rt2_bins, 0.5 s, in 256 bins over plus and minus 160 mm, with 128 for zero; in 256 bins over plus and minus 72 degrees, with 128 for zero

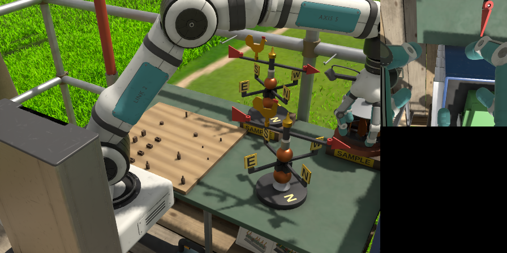R 463 -461 358, 0 0 -100, 64 -77 0, 90, tips 0 -53 147, 50 -16 147, 31 42 147, -31 43 147, -50 -16 146. Base. Camera -421 -590 901, 68 49 -54, 56 -83 -5

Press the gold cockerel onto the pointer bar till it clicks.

1 128 128 128 128 128 128 110 128 128 128 128 128 128 128 128 128 128 128 128 128 128 128 128 128 128
